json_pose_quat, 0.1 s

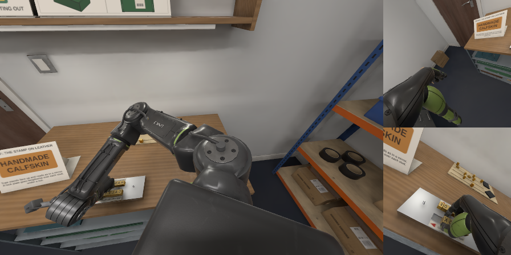R 464 -144 42, 15 6 -99, 45 -89 2, 5, tips 16 33 124, 16 62 125, 6 45 62, -10 44 55, -22 42 51. L 350 353 384, 0 0 -100, -100 0 0, 96, tips 15 12 123, 21 -106 124, 4 -106 125, -13 -107 122, -28 -104 102. Base. Head -70 42. Camera 51 -76 596, 25 -70 -67, -94 -34 0
{"right": {"position": [0.464, -0.144, 0.042], "rotation": [0.010, -0.969, -0.234, -0.082], "gripper": 0.005, "thumb": [0.016, 0.033, 0.124], "index": [0.016, 0.062, 0.125], "middle": [0.006, 0.045, 0.062], "ring": [-0.010, 0.044, 0.055], "little": [-0.022, 0.042, 0.051]}, "left": {"position": [0.350, 0.353, 0.384], "rotation": [0.002, 0.707, -0.707, 0.000], "gripper": 0.096, "thumb": [0.015, 0.012, 0.123], "index": [0.021, -0.106, 0.124], "middle": [0.004, -0.106, 0.125], "ring": [-0.013, -0.107, 0.122], "little": [-0.028, -0.104, 0.102]}, "base": [0.000, 0.000, 0.000], "head": [-1.222, 0.738]}

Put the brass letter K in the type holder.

{"right": {"position": [0.463, -0.142, 0.042], "rotation": [0.010, -0.969, -0.234, -0.083], "gripper": 0.006, "thumb": [0.016, 0.031, 0.124], "index": [0.016, 0.064, 0.125], "little": [-0.022, 0.041, 0.051]}}
